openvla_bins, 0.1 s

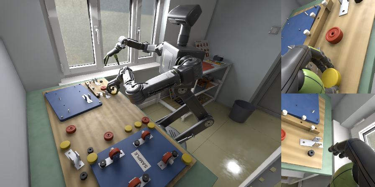R -257 -267 1146, -7 85 52, -95 10 -29, 96, tips 15 -12 123, 21 106 124, 4 106 125, -13 107 122, -28 104 102. L -216 -10 1020, -8 85 52, 99 14 -6, 33, tips 15 -22 124, 24 -70 125, 5 -71 125, -10 -40 60, -21 -40 55. Base. Camera 565, 8 -85 -52

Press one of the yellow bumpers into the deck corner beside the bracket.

128 128 128 128 128 128 255 128 128 128 128 128 128 128 128 128 128 128 128 128 128 128 128 128 128 128 128 128 49 128 128 128 128 128 128 128 128 128 128 128 128 128 128 128 128 128 128
